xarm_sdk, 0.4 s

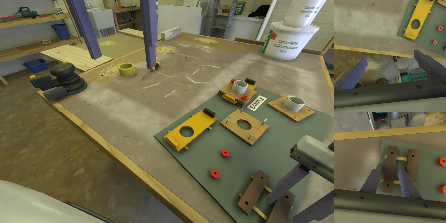R 302 -208 925, -35 21 -91, 50 86 0, 45. L 384 215 1190, 0 0 -100, 0 -100 0, 128. Base. Camera 148 27 1300, 68 24 -69, 33 -94 0
right.set_servo_cartesian([301.9, -208.5, 924.9, 179.9, -24.1, 149.9])
right.set_gripper_position(300)
left.set_servo_cartesian([384.5, 214.7, 1189.7, 180.0, 0.0, 0.0])
left.set_gripper_position(850)
base.move(0.0, 0.0, 0.0)

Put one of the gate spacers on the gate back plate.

right.set_servo_cartesian([301.3, -208.6, 919.5, 179.9, -24.1, 150.2])
left.set_servo_cartesian([384.5, 214.8, 1189.7, 180.0, 0.0, 0.0])
